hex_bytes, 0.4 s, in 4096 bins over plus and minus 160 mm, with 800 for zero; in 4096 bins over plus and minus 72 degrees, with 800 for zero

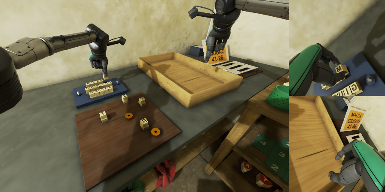R 286 165 518, 2 100 -1, 44 0 90, 20, tips 16 22 124, 15 71 126, 7 43 74, -10 41 66, -22 39 60. L -221 253 561, -5 100 -2, 49 1 -87, 7, tips 19 -31 125, 18 -60 126, 7 -45 62, -10 -43 56, -22 -41 51. Base. Head 3 14. Camera 327, -1 59 81, 100 2 0

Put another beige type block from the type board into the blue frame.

800800800800800800C968008008008008008008008008008008008008008008008118098D38017F3806FFF800800800800800800800800800800800800800800800800800800800800
